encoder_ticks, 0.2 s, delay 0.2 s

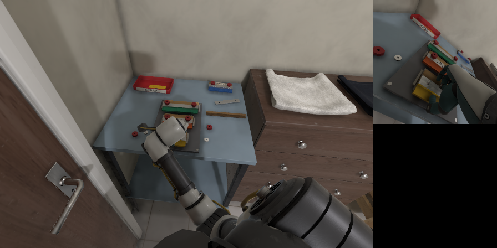R joints 11 4 108 -25 -85 41, 470 -330 28, 8 -6 -100, 70 -71 10, 25, tips 16 19 106, 16 75 108, 6 43 74, -10 41 64, -22 39 59. Torso joints 358. Base. Head -39 44. Camera 69 -55 611, 53 -45 -71, -63 -77 2
2168,2091,3276,1763,1084,2520,25,16,19,106,16,75,108,6,43,74,-10,41,64,-22,39,59,358,0,0,2048,1599,2551

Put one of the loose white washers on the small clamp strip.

2180,2092,3292,1765,1060,2508,25,17,19,106,16,75,108,6,43,74,-10,41,65,-21,39,60,358,0,0,2048,1601,2551
